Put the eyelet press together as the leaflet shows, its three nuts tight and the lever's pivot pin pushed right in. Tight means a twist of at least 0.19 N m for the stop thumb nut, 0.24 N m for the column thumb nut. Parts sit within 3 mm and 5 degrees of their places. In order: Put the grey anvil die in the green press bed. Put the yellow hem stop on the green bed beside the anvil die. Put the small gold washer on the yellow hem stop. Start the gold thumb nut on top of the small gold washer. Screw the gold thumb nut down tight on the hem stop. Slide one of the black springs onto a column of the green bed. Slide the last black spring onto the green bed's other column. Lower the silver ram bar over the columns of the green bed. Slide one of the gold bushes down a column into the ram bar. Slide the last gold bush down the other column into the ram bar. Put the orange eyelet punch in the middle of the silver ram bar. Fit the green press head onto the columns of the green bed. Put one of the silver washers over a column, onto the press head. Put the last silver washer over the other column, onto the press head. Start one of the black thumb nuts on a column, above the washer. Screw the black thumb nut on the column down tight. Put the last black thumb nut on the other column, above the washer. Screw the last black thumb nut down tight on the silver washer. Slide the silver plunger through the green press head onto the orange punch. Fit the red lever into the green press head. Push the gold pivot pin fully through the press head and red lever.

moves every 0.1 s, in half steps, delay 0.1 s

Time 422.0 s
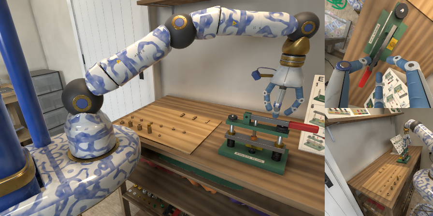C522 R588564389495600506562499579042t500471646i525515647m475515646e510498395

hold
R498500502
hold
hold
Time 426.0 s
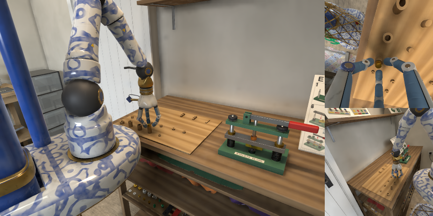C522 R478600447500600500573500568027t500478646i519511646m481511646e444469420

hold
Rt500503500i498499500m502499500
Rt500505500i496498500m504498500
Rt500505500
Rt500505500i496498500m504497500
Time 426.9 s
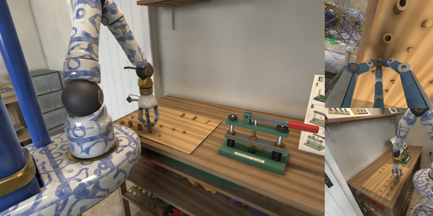C522 R478600447500600501573500568013t500486647i513507647m487507647e444469420

Rt500510495i488494493m511494493
Rt500517492i481490488m518490488
Rt500518490i479488486m520488486
Rt500517491i480488486
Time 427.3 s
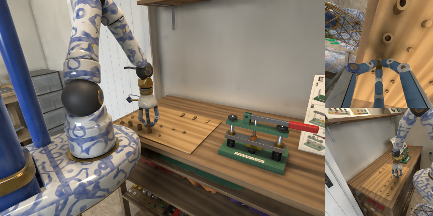C522 R478600447500600500573500568010t500488646i511507646m489507646e444469420

R500496500
R500480500
R502460498
R507438495
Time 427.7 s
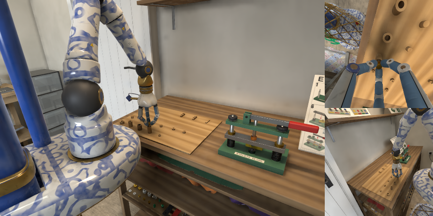C522 R478596447499600501573500568010t500488646i511507646m489507646e443467416

R517424489498504500500
R539424472498510500500
R559430453500514498500
R570440443505516495500
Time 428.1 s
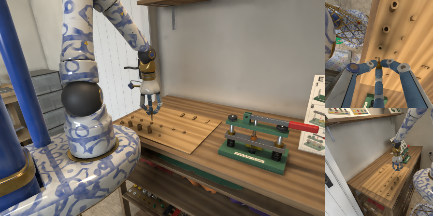C522 R484582443500600501577500564010t500488646i511507646m489507646e442462405

R573448438510514492500
R574462430517514487500
R578474425524512483500
R578484423530512476500e515500383
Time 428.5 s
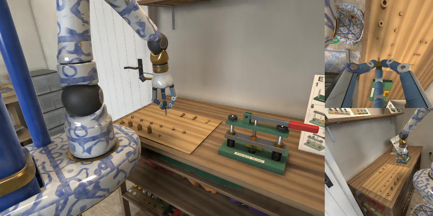C522 R500572429507599512583487555010t500488646i511507646m489507646e446458386

R579492421535512473500e514508378
R579496421537510473500e516518377
R579498421538510474500
R579498421538510476500
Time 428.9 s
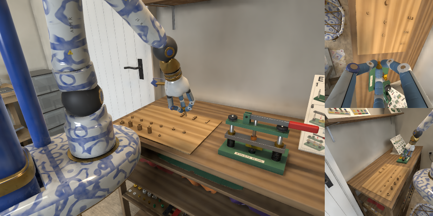C522 R518570413526589537582459541010t500488646i511507646m489506646e450459359

R579498419538510476500
R579500421540508474500
R578502423543508472500
R575506428543506470500i481487486
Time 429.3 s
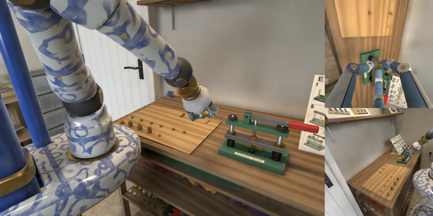C522 R538569395545564562572433517010t500488646i511507646m489506646e455486314

R568510439543504470500
R555512455537504473500
R541512470530502476500
R533512479527502479500e494618478
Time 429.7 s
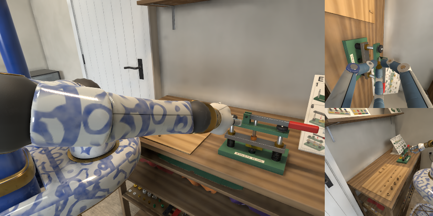C522 R550571386555534576558419494010t500488646i511506646m489506646e451527294

R527512487524500483500e508558493
R524510495520500484500e520514500
R523510497518502483500e530504504
R523508497520502484500e532510505
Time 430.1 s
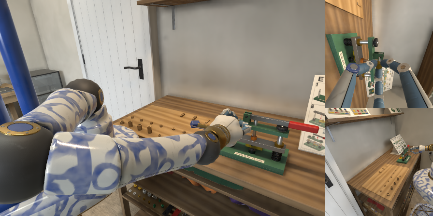C522 R556573384558514580548414480010t500488646i511506646m489506646e455534293

R522508503519502486500e534514505
R517506508515502489500e533512507
R509504506508502493500e520502504
hold
